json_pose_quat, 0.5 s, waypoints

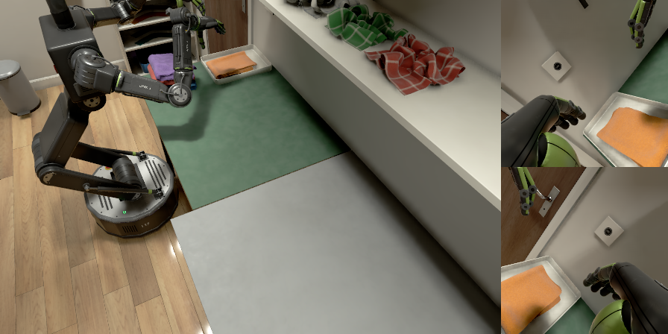R 559 -96 1061, 28 11 -95, 89 35 30, 89, tips 15 -6 124, 21 99 125, 4 99 126, -13 100 121, -27 96 107. L 569 140 1060, 26 -14 -96, -84 46 -29, 90, tips 15 6 125, 21 -99 126, 4 -99 125, -12 -99 121, -27 -98 106. Base. Camera 54 -1397 1803, 31 57 -76, 88 -47 0
{"right": {"position": [0.559, -0.096, 1.061], "rotation": [0.084, 0.557, 0.816, 0.127], "gripper": 0.089, "thumb": [0.015, -0.006, 0.124], "index": [0.021, 0.099, 0.125], "middle": [0.004, 0.099, 0.126], "ring": [-0.013, 0.100, 0.121], "little": [-0.027, 0.096, 0.107]}, "left": {"position": [0.569, 0.140, 1.060], "rotation": [0.075, -0.505, 0.850, -0.129], "gripper": 0.090, "thumb": [0.015, 0.006, 0.125], "index": [0.021, -0.099, 0.126], "middle": [0.004, -0.099, 0.125], "ring": [-0.012, -0.099, 0.121], "little": [-0.027, -0.098, 0.106]}, "base": [0.000, 0.000, 0.000]}

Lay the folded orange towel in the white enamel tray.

{"right": {"position": [0.535, -0.130, 1.085], "rotation": [0.108, 0.574, 0.797, 0.153], "thumb": [0.015, -0.005, 0.124], "little": [-0.028, 0.099, 0.105]}, "left": {"position": [0.547, 0.159, 1.084], "rotation": [0.096, -0.523, 0.832, -0.157], "gripper": 0.089, "ring": [-0.012, -0.099, 0.122], "little": [-0.028, -0.099, 0.105]}, "base": [-0.002, 0.000, 0.000]}
